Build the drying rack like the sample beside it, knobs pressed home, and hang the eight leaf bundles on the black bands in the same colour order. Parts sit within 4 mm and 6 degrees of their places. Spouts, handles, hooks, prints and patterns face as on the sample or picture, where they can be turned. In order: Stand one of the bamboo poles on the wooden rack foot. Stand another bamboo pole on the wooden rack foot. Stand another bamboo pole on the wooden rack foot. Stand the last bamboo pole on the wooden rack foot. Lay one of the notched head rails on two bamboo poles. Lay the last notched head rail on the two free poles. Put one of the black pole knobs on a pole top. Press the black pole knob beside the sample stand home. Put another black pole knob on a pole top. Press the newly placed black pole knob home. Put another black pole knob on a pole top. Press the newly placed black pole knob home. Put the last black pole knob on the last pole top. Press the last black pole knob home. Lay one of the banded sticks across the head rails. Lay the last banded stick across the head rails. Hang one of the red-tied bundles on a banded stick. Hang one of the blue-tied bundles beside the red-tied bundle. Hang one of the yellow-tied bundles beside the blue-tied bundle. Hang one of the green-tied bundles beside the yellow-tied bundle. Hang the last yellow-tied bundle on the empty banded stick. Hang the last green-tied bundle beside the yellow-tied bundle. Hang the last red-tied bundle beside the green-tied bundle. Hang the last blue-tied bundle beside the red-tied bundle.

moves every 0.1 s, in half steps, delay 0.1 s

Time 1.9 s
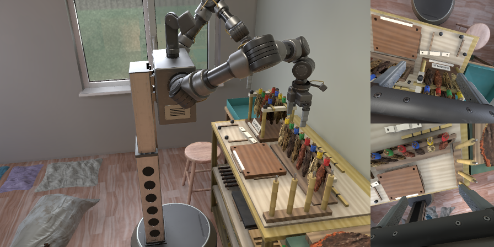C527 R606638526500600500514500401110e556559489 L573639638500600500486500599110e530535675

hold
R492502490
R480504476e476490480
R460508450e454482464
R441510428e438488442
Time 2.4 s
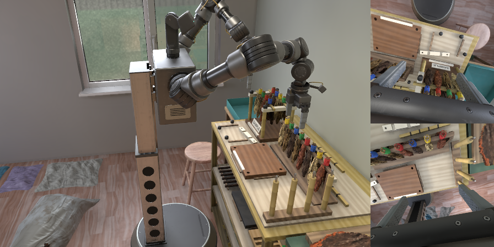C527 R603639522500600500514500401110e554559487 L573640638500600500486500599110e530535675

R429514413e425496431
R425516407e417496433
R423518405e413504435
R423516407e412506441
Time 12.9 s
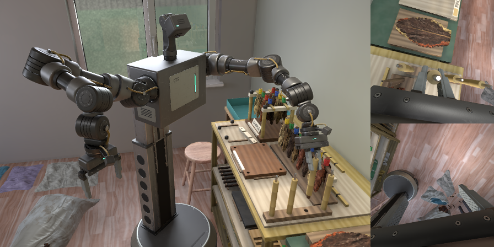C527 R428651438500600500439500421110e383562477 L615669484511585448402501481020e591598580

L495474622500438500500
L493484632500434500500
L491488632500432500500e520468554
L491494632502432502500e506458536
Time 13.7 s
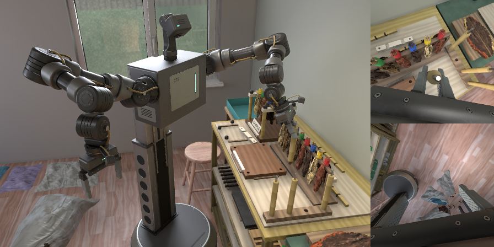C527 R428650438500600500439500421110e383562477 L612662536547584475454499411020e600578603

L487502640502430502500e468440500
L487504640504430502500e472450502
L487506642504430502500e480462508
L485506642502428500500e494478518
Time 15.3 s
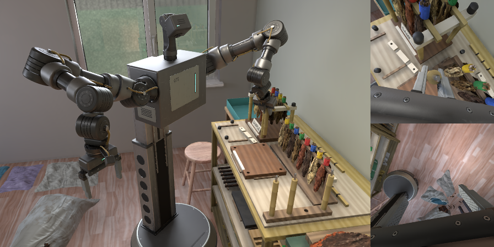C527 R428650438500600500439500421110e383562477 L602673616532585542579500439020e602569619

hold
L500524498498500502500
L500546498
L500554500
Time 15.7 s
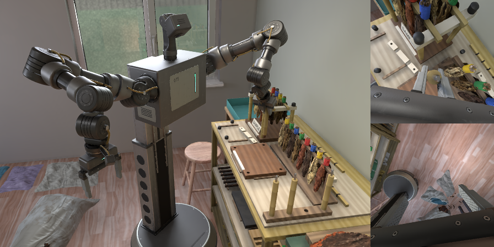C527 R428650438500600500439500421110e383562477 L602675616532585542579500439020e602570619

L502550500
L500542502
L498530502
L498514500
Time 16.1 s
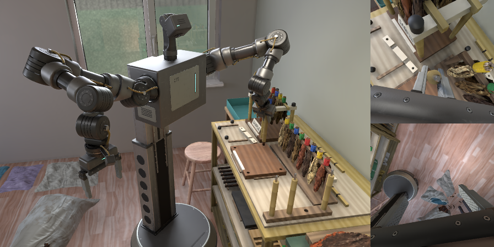C527 R428650438500600500439500421110e383562477 L602685616531585542579500439020e605580616

hold
hold
hold
L500516500
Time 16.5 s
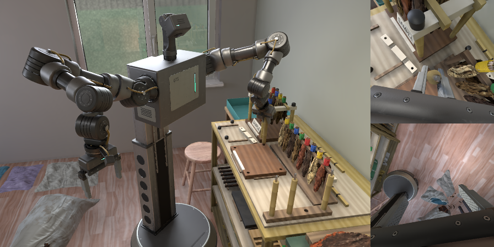C527 R428650438500600500439500421110e383562477 L602687616533585542579499439020e606582615

L500526500e504518494
L498534502e504524490
L498534502
L500526502
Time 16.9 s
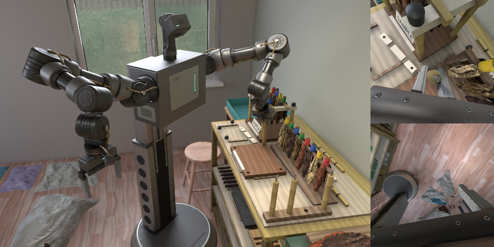C527 R428650438500600500439500421110e383562477 L602690616533585542579499439020e606584613

hold
hold
hold
hold
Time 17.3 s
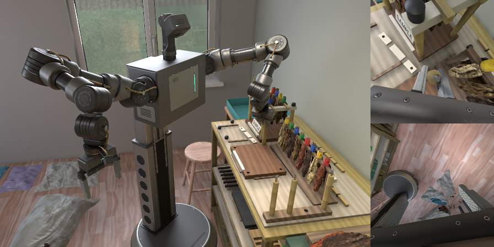C527 R427651438500600500439500421110e383562477 L602690616533584542579499439020e606585612

L500512502
L500504502
L500502502
L500502500498500504525
L498502500
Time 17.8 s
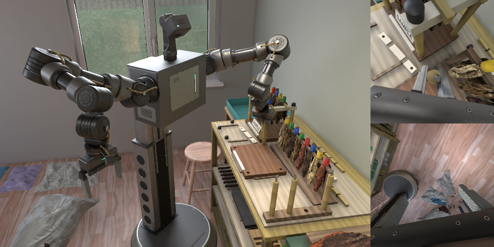C527 R428650438500600500439500421110e383562477 L602690616532585542579500439020e606585613

hold
hold
hold
hold
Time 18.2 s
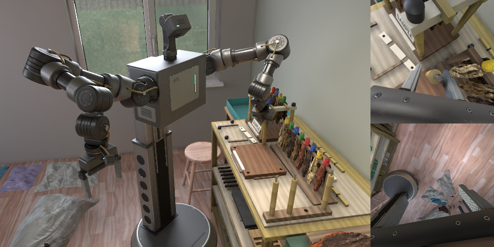C527 R428650438500600500439500421110e383562477 L602691616531585541579500439045e606585614

hold
hold
L500478500
L500452500
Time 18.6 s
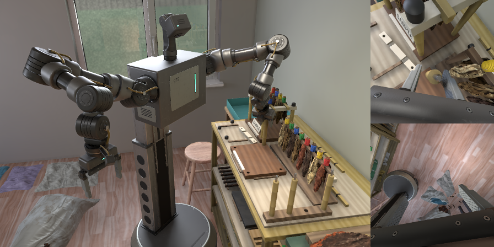C527 R428650438500600500439500421110e383562477 L602690616531586541579500439045e606585614

L500426500
L498410502
L500418500
L500444496500502500500e478446516
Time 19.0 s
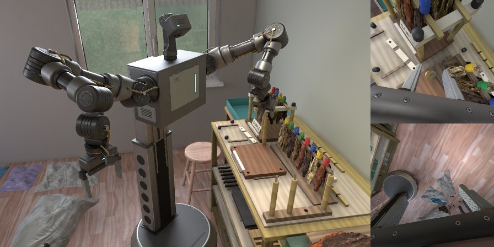C527 R428650438500600500439500421110e383562477 L602674616532586541579500439045e603572620

L502468472500514500500
L504482444502530500500
L503490410502548500500
L503492382500564500500
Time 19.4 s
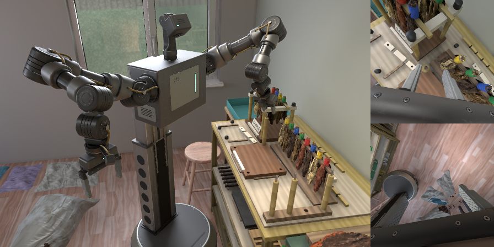C527 R428650439500600500439500421110e383562477 L602668608537585536569500428045e599564618

L501496366500572500500
L501498364500572500500e474502440
L501500364498574500500e480506454
L499500364498574500500e488508466
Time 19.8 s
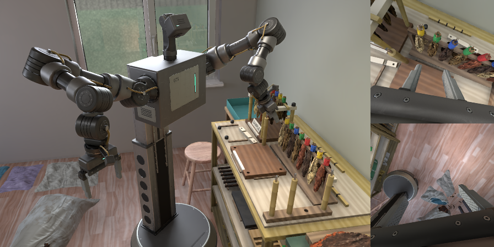C527 R428650438500600500439500421110e383562477 L602667581550585514526501403045e593564605

L497502362498574500500e496514476
L497502360498576500500e502518484
L497500360498576498500
L495500364498574498500
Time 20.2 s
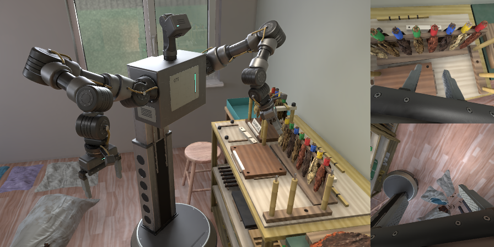C527 R428650438500600500439500421110e383562477 L602667552550586487472501404045e592566599

L495500364498574500500
L493500362496576502500e516532498
L493498366496574500500e510530490
L491498366498574500500e504534480
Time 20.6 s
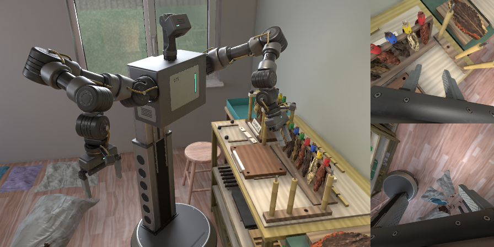C527 R428650438500600500439500421110e383562477 L600667523536586463427500431045e594572597

L489500366498576500500e498540468
L489500368496574500500e488542454
L491500374496572500500e476544440
L491500384498568502500
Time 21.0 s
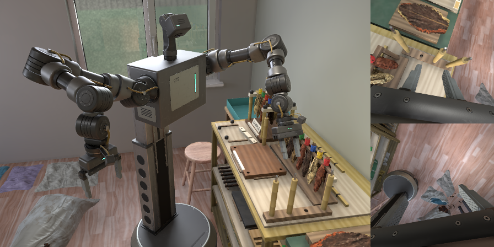C527 R428650438500600500439500421110e383562477 L598667496512585449403500478045e593580589

L493498410498554500500
L496498438498536500500
L498498470498518500500
L500500492
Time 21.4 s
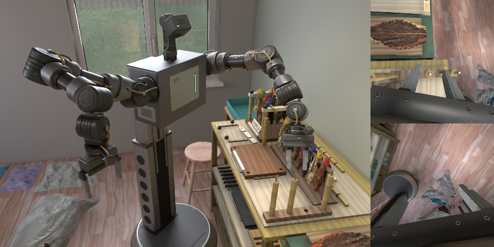C527 R428650438500600500439500421110e383562477 L596667478494585448401500512045e585588576

hold
hold
hold
L502516502
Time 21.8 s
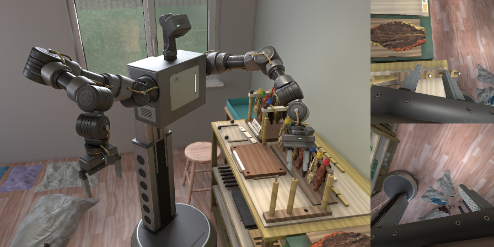C527 R428650438500600500439500421110e383562477 L596667478493585448401500513045e585590575

L502538504
L502560504e510546498
L502574502e510562496
L502576502e506558496
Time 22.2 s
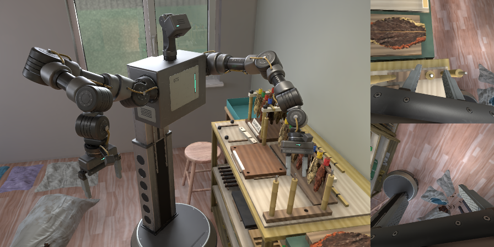C527 R428650438500600500439500421110e383562477 L597676479493585448401500513045e586595575

L500570502e500546494
L500552500
L498536500
L500518500
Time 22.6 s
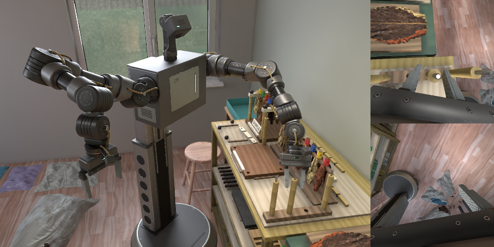C527 R428650438500600500439500421110e383562478 L597689479493585448401500513045e586605573

hold
hold
L500498502500500500460
L500498500500500500460
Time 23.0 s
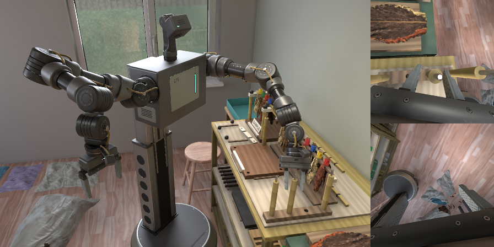C527 R428650438500600500439500421110e383562478 L597691479493585448401500513045e586607573

L500500500500500500460
L500500500500500500471
L500500502
hold
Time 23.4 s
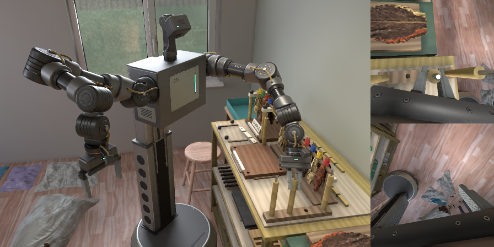C527 R428650438500600500439500421110e383562478 L597691479493585448401500513021e586607573

hold
hold
L500480500
L500458500
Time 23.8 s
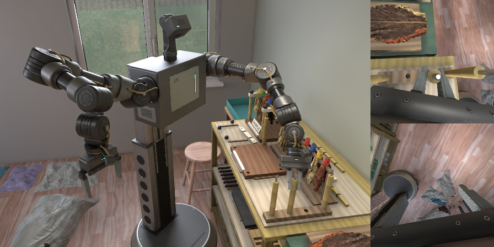C527 R428650438500600500439500421110e383562478 L597691479493585448401500513021e586607573

L500432500
L500420502
L498422504500502500500
L496432512500504500500
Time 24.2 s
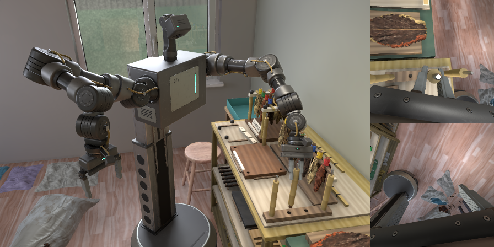C527 R428650438500600500439500421110e383562478 L597676479494585447401500513021e587598575

L486446538500514500500
L477456570500526500500
L469468602500536502500
L463476620500542502500
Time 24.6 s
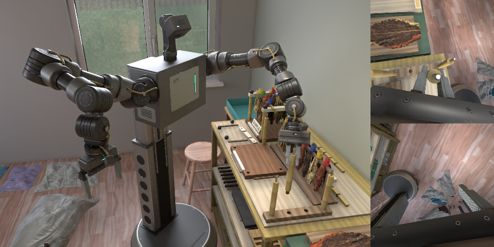C527 R428651438500600500439500421110e383562478 L593666489487585449403501525021e591587583

L457484628500546502500
L457490628502546502500
L455494630502546502500
L457494630500546500500e531484594
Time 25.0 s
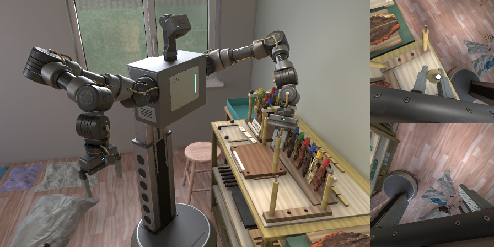C527 R428650438500600500439500421110e383562478 L585663515472585455416500554021e600578603

L457498632500548500500e527490590
L459498632502548502500e523500586
L459502632502546502500e517502584
L459502630502546502500e511498580
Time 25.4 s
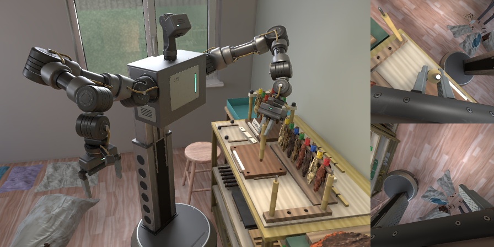C527 R428650438500600500439500421110e383562477 L576662542459585467438500578021e605576622

L459502632502546500500e509504578
L459504632502548500500
L459506634500548500500e507514576
L461508634502546502500e505518574
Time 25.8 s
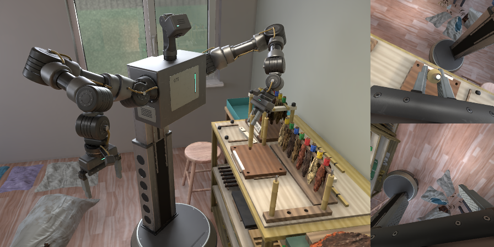C527 R428650438500600500439500421110e383562477 L567662569451585482466500594021e607576639

L461514632502546502500e501514566
L463518630502546502500e500522562
L465526620502542500500e502528554
L471532604502536500500e502526538
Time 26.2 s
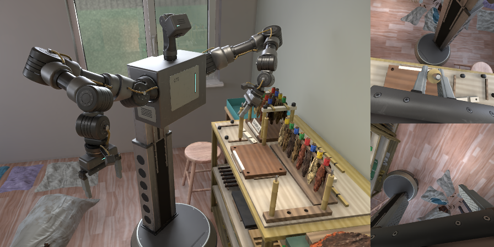C527 R428650438500600500439500421110e383562477 L559665596447585498497500600021e607580654

L481538572502526500500
L490536536500514500500
L496524512e506524500
hold
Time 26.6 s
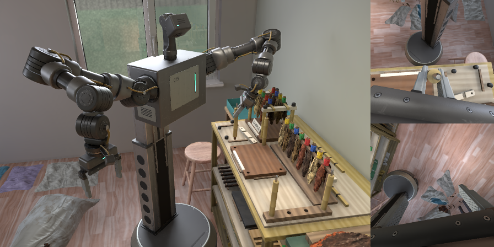C527 R428650438500600500439500421110e383562477 L555672609447585507513500599021e608586659

hold
hold
L502522500
L504546500
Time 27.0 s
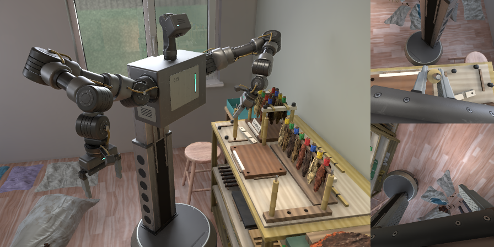C527 R428650438500600500439500421110e383562477 L555673609448585507513500599021e609587659

L506556500
L504552500e510550492
L502542500e508546496
L500530500
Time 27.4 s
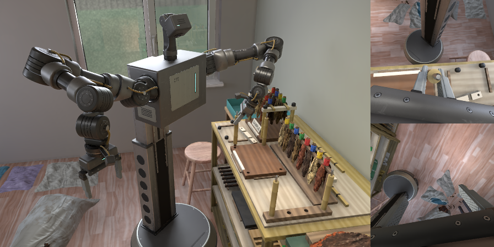C527 R428650438500600500439500421110e383562477 L556684608447585507513500599021e611595657

L500516500
hold
hold
hold
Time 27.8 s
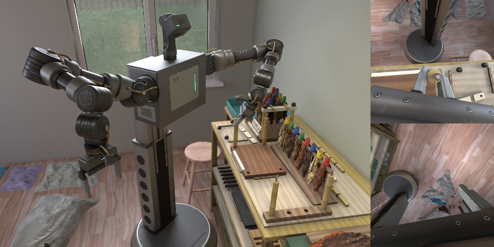C527 R428650438500600500439500421110e383562477 L556687608448585507513500599021e611599656

hold
L500516502
L500526502
L500532502
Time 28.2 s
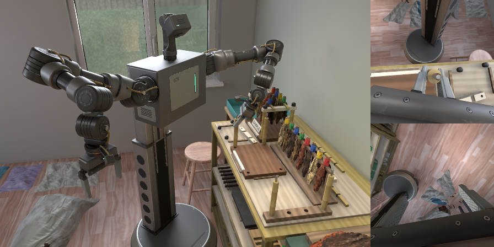C527 R428650438500600500439500421110e383562477 L556688608447585507513500599021e611600656

L500532502
L500524502
hold
hold
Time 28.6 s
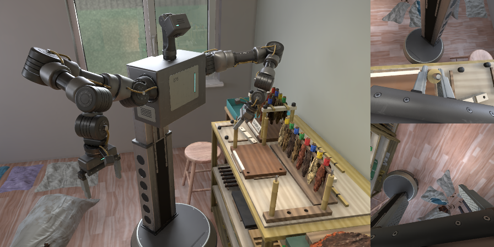C527 R427651438500600500439500421110e383562477 L556690608447585507513500599021e612602655

hold
L500510502
L500502502
L500500502
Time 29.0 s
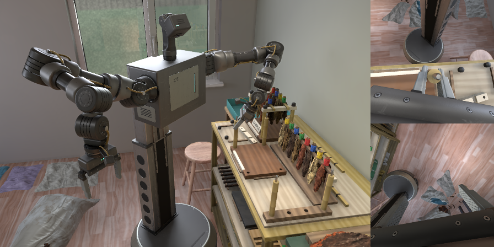C527 R428651438500600500439500421110e383562477 L556690608447585507513500599021e612602655

L500500502500500500525
hold
hold
hold
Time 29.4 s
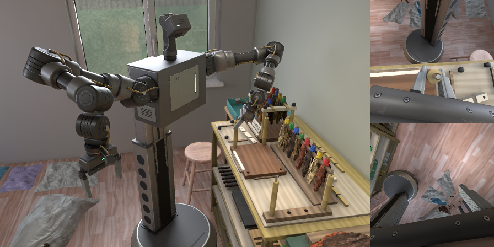C527 R428650438500600500439500421110e383562477 L556690608447585507513500599030e612602656

hold
hold
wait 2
L500482500
L500462500
